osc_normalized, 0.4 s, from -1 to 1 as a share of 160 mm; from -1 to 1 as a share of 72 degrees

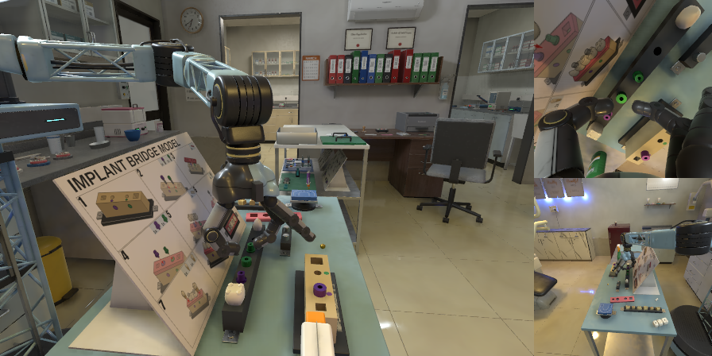R 761 -16 932, 0 0 -100, 77 64 0, 27, tips 0 -26 158, 30 125 157, 0 24 160, -30 125 157. Camera 917 -481 1224, -23 93 -29, 97 23 -1

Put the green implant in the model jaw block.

[0.004, -0.014, -0.089, 0.000, 0.000, 0.000, 0.65, 0.000, 0.000, 0.000, 0.000, 0.000, 0.000, 0.000, 0.000, 0.000, 0.000, 0.000, 0.000]
